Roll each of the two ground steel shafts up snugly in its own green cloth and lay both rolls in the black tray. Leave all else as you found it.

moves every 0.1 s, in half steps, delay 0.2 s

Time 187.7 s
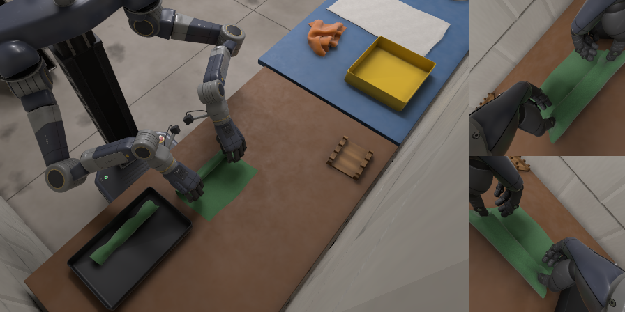C560 R464759368500600499589499455024t515527624i521566625m504565625r487566622l472569610e369739371 L494758400500600499447501585024t515473624i521434626m504434625r488435622l472434610e495719500

R499500499e500494494 L500502500t500501500
R502502496 L503504497t500499500
R505506493 L505508493t500497500
R507508493 L508510490t500496500
R510510491 L509510489
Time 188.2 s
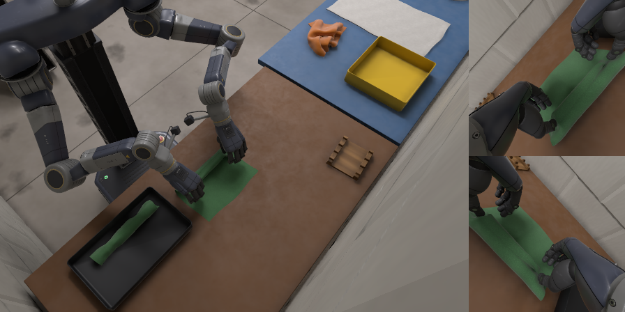C560 R465759368500600499589499455024t515527624i521567626m504567625r487566622l472569609e369739371 L494759400500600499446501584028t515477624i521434625m504434625r488433622l473431610e495720500

R512510489 L510508491t500498500
R512508489 L512506489e502494490
R512506489 L513504488
R513502488 L513502488
R512498486 L511498488
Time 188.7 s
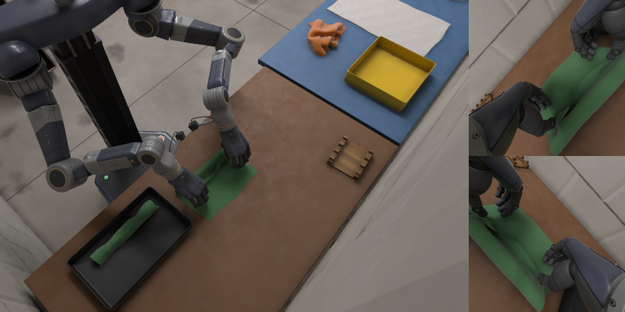C560 R468762365500600500589500455024t515527624i521567626m504567625r487567622l472569609e371738371 L498762397500600499447501585024t515473624i521434625m504434625r488433622l473431610e495720498

R508484490 L508486490
R504468496 L506472495
R504452502 L506456497
R502444509499502499500 L511448501
R496462525495506491500 L526450514496500504500e508476515
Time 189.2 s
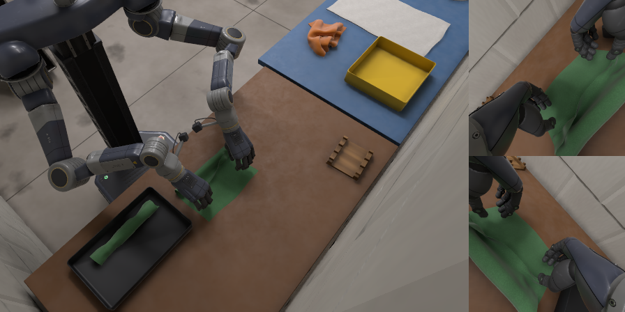C560 R471758362500600500589500455024t515527624i521567626m504567625r487567622l472569609e374735370 L501758394500600499447501584024t515473624i521434625m504434625r488433622l473431610e495718495

R489484548490510482500e484522506 L542456532492500510500
R482500570488514478500 L556462550489500512500
R477504582486516475500 L560470554488500514500
R477506588484516474500 L550478546489500512500
R478508590486516472500 L535484533492500510500
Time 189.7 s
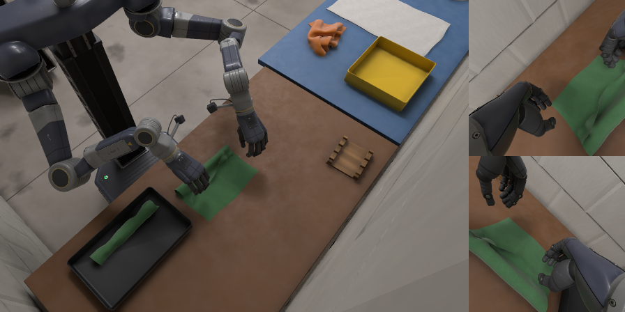C560 R469751376516598489582480447024t515527624i521567626m504567625r487567622l472569609e372741373 L513746403492599492446502584024t515473624i521434625m504434625r488433622l473431610e496715505

R479510587487516474500e496540544 L518492516
R477508582486516475500e504532540
R482506567488514478500e507524534
R488504549492510485500 L497498500
R492500526496504493500
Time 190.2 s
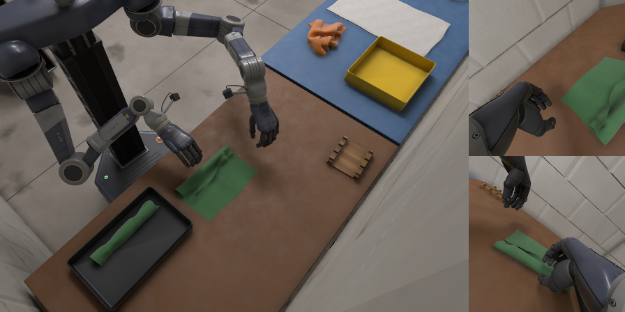C560 R465753398537589473566455440024t515527624i521567626m504567625r487567622l472569609e371751385 L518744407487599489446503584024t515473624i521434625m504434625r488433622l473431610e495716509

hold
hold
L497498500
hold
hold
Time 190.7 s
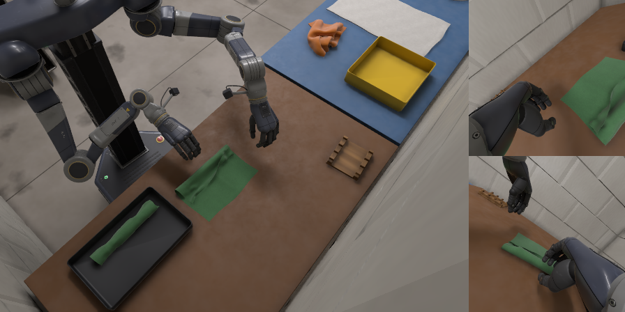C560 R464753402539587471563452439024t515527624i521567626m504567625r487567622l472569609e371752387 L518744407487599489446503584024t515473624i521434625m504434625r488433622l473431610e495716509

hold
L497496500
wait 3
Rt504502501i500504500m500501500
Rt528514497i501522501m500512503r500506501
Rt547533485i503548493m500544502r498527502l497509500
Rt544550468i505565475m500563492r496555493l492529494
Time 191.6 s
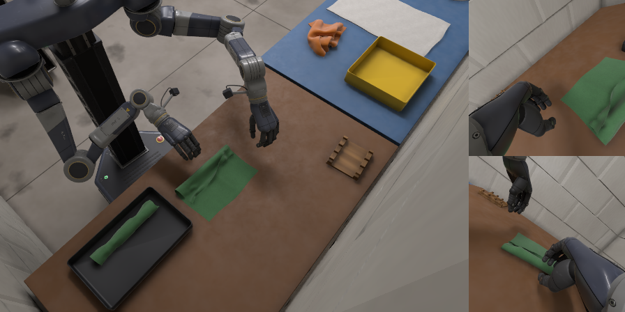C560 R464753402539587471563452439025t516528624i521568626m504567626r487567622l472569609e372752386 L518744407487599489446503584024t515473624i521434625m504434625r488433622l473431610e495716509

Rt518556458i504547475m501566474r496564478l490540486
Rt494544465i502524481l492536481
Rt487525480i501509491l496524483
Rt494509492i501505495m500507494r500508492
Rt495504498m500503498l499505494
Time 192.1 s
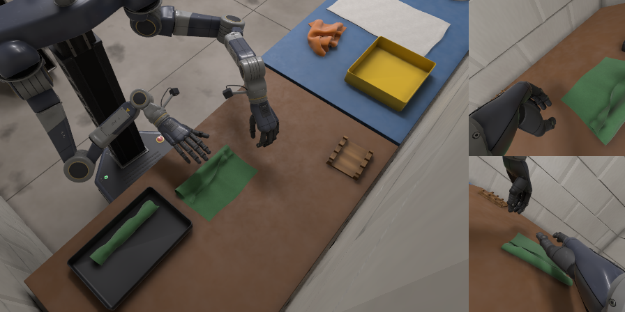C560 R464753402539587471563452439032t563598578i526640601m505649606r483639604l461614593e372752386 L518744407487599489446503584024t515473624i521434625m504434625r488433622l473431610e495716509

R496510501t496501501i500501499m500501499
R494528503t497501501
R490548504500502500500t499500500
R487570506e462522515
R488574508e461520514
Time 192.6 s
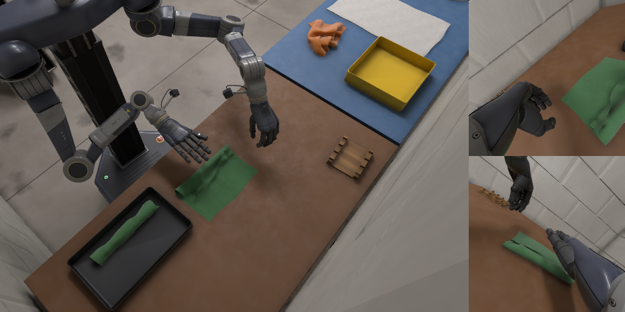C560 R464756402539587471563452439030t556603575i527644597m505653603r483644598l460622585e370754387 L518744407487599489446503584024t515473624i521434625m504434625r488433622l473431610e495716509

R491560505e468516513
R494542503e480510510
R496528501e488506505
R496516501
R499506501
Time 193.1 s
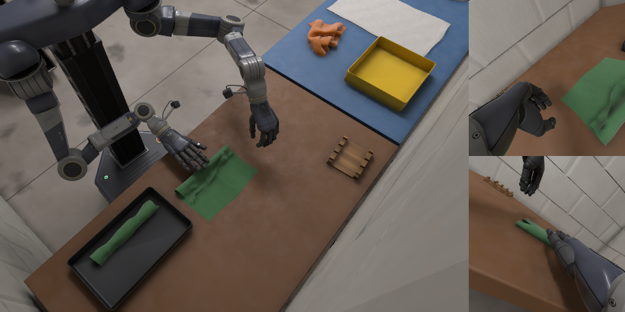C560 R462774403539587470563452439030t556604575i527644597m505653602r483644598l460622585e361759392 L518744407487599489446503584024t515473624i521434625m504434625r488433622l473431610e495716509

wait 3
Rr499500500
hold
R499498499
hold
hold
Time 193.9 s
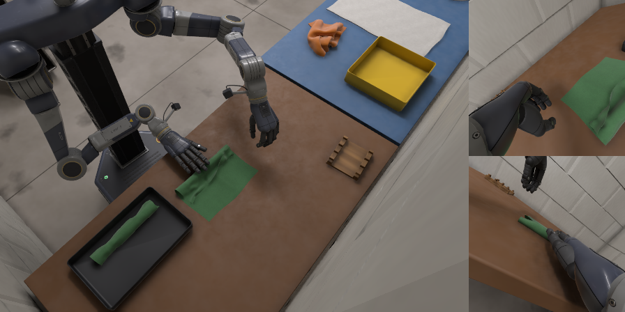C560 R462775403539587470563452439030t556604575i527644597m505653602r482645597l460622585e361759392 L518744407487599489446503584024t515473624i521434625m504434625r488433622l473431610e495716509

R497498500r501500500
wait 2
R496504501
R496510501500498497500
R496510501
R497510500r500498502
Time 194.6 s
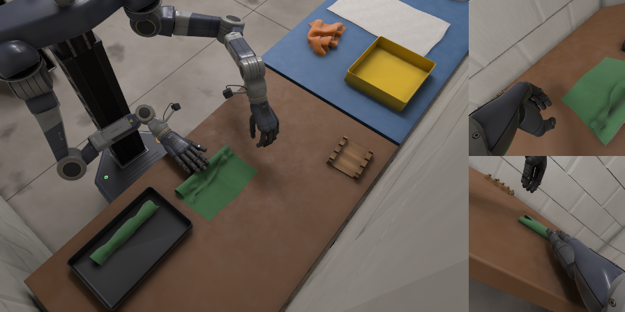C560 R462776403539587471563451439030t556604575i527644597m505653602r483646596l460623585e360759392 L518744407487599489446503584024t515473624i521434625m504434625r488433622l473431610e495716509

R499510501501500501500
Ri500498502r499497504
R500506497i500498502r499497504
R506506492i500497503r499496505
R512508486r499495505
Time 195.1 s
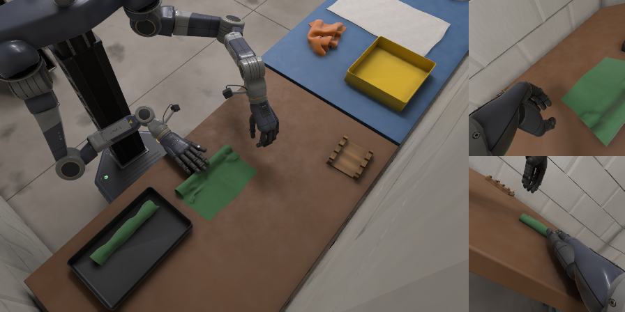C560 R462777403540586470562450440031t556604575i527645595m505654601r483648594l460623585e359759392 L518744407487599489446503584024t515473624i521434625m504434625r488433622l473431610e495716509

R518508484i500497504m499499501r499495506
R524508479r499494507
R527508473i500497504
R528510472i500497503
R530510470m501500500r500495506l500498503
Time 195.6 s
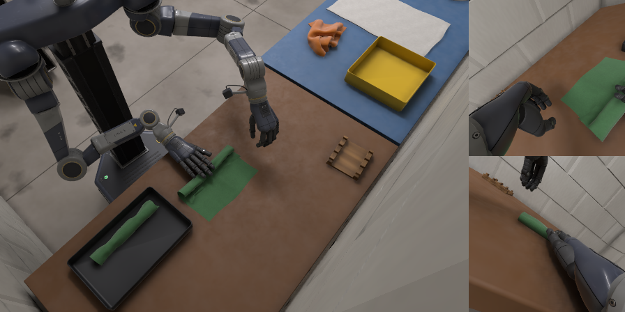C560 R468777398540586469562450440030t556604575i527643597m504653602r482646597l460624582e363758390 L518743407487599489446503584024t515473624i521434625m504434625r488433622l473431610e495716509

R530510470l500498503
R530510470i500501499
R530510470t499500500i500502498l500495506
R530510470t499500501i500502498r500497503l500495506
R530510470t501499503r500498501l500496506
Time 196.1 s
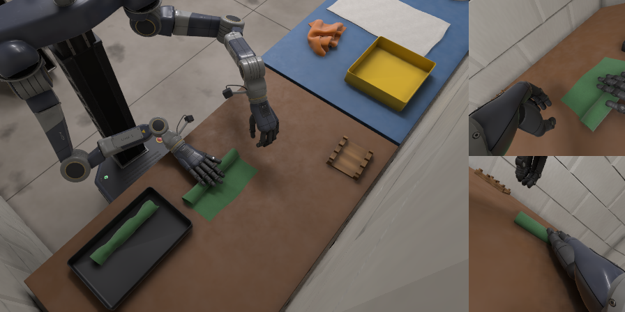C560 R476777391540586469563449441028t556604573i527642598m505653602r482643599l460625582e367755388 L518744407487599489446503584024t515473624i521434625m504434625r488433622l473431610e495716509

R530510470t499499503r500501499l500496505
R530510470501500501500t499499503r500504496
R530510470500500500500t499498503
R530508470t501498504r500502498
R530508468500502500500t501497504r500501499l500502498
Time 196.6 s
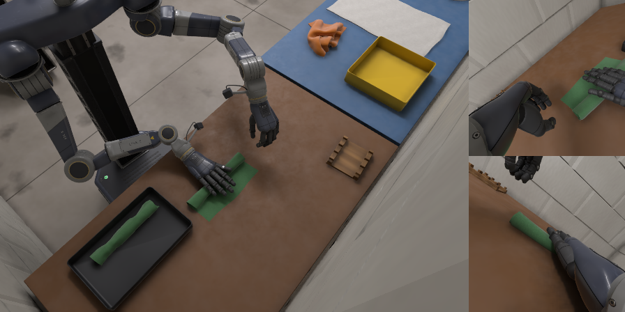C560 R485776383541586469562449441028t555606572i527643597m505653602r482644599l460620588e373751385 L518743407487599489446503584024t515473624i521434625m504434625r488433622l473431610e495716509

R531510469t501497505l500503497 L499500499
R530508470497500500500l500502497
R531508472t501497504l500501498
R530508470497500500500
R530508470497500500500
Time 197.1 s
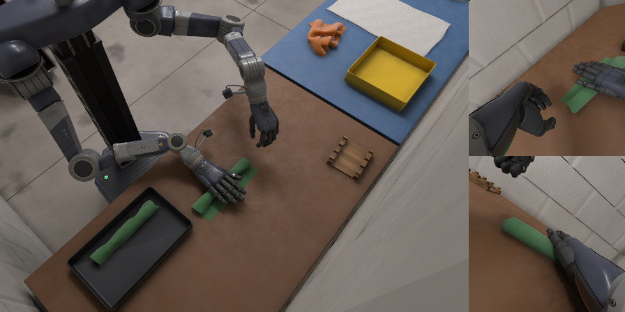C560 R495775373543585469561447441030t554604576i527643597m505653602r482645598l460622586e380746384 L518743407487599489446503584024t515473624i521434625m504434625r488433622l473431610e495716509

R530508470497502500500t502499500
R531508472497502500500t501500501
R531508472t502500499
R530508470497500500500t501501498
R528506469t502500499
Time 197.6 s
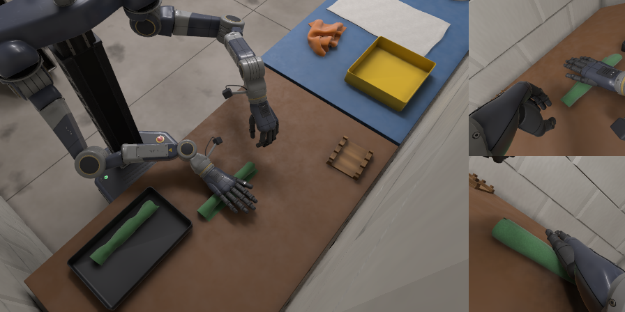C560 R504774365544584468560446441031t556602577i527643597m505653602r482645598l460623585e388741384 L518744407487599489446503584024t515473624i521434625m504434625r488433622l473431610e495716509

R528506469t501501498
R528506469t502500499
R528506472
R527506473t501500499
R519506480t498501499
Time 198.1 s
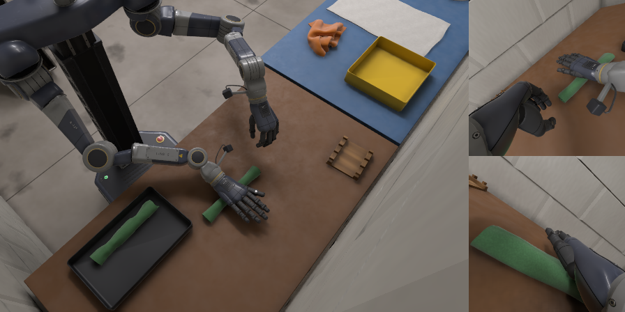C560 R513774357543584468561446441030t558603575i527643597m505653602r482645598l460623585e396734387 L518743407487599489446503584024t515473624i521434625m504434625r488433622l473431610e495716509

R509506489
R500504497t498501500
hold
hold
R496502501
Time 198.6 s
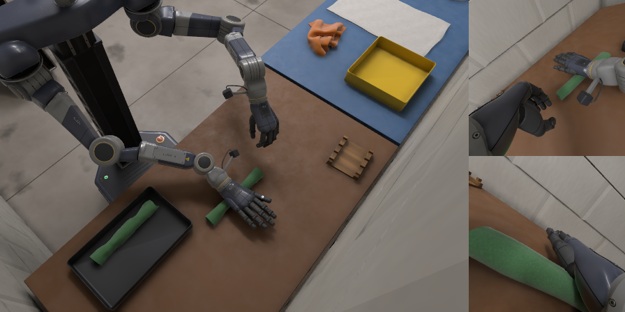C560 R516774354543584468561447441029t556604574i527643597m505653602r482645598l460623585e400731389 L518744407487599489446503584024t515473624i521434625m504434625r488433622l473431610e495716509

Lt500502500i500498500m500498500r500498500l500499500
R496496501t500499501 Lt500510500i500490500m500490500r500490500l500490500
R496484501 Lt500516500i500483500m500485500r500485500l500484500
R493466501 Lm500486500
R490450501 Lt500508500r500492500l500493499
R485450498501498501500 Lm500497500
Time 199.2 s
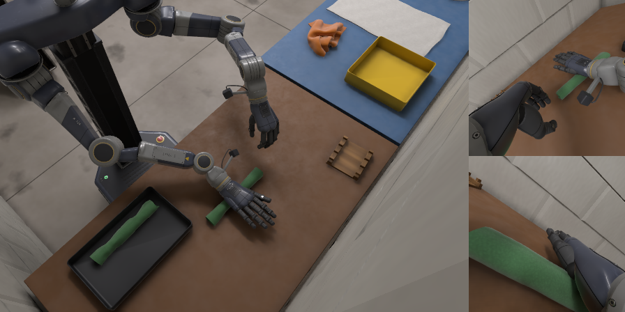C560 R516772354544584467560446441030t555604575i527643597m505653602r482645598l460623585e399732387 L518744407487599489446503584049t515485624i521421625m504421625r488421622l472418610e495716509

R478456496504496504500t500501500
R468464494509492510500 L496500490
R461470492518488516500 L491500473e505492476
R457468491520484519500t501500500 L487502450497498500500e508488458
R451464490520482519500t500500499 L484502431
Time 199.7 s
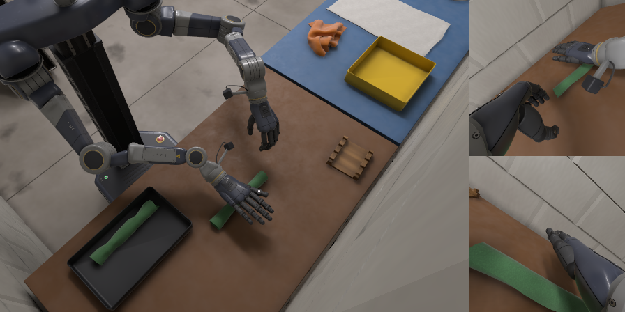C560 R510761353540588474566453441030t556604575i527643597m505653602r482645598l460623585e392731379 L518744405487599489446503584058t515490624i521417625m504417625r488416622l472414609e496715507

R445464490520482519500t501500500e471472459 L483504424
R445462490522484521500t499501500e475468463 L483504421
R444464491522484521500e480470469 L484502431
R445464493523484520500 L487500450
R454468493519486518500 L492498470
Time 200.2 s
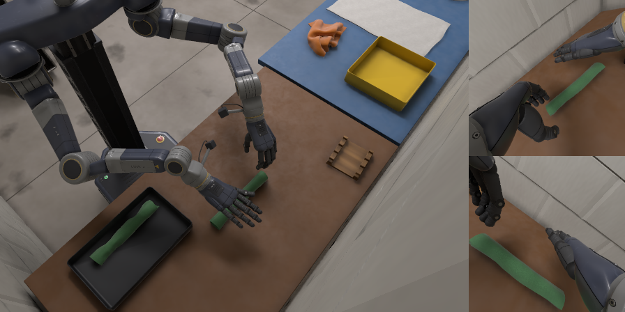C560 R496752351525597497581478446029t556604574i527643597m505653602r482645598l460623585e384724369 L514745385487598488446503584058t515490624i521416625m504417625r488416622l472414609e497712489

R463474495515488514500
R477484499510492508500
hold
R497498500
hold
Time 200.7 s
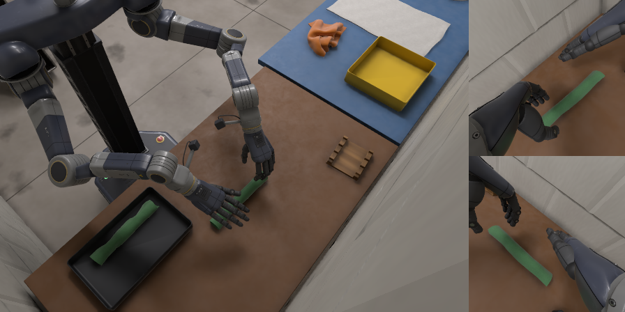C560 R486746351513598512589494454029t556604574i527643597m505653602r482645598l460623585e382720366 L513745380487598487446504584058t515490624i521417625m504417625r488416622l472414609e496711485

hold
Rt504497501i500498502
Rt519479513i498489511m499493507r501498502l500500501
Rt520450532i496477520m499481515r502488511l502497504
Rt496423544i495469522m499467519r503481515l506491511
Rt451411537i497478514m500468515r504475517l510485514
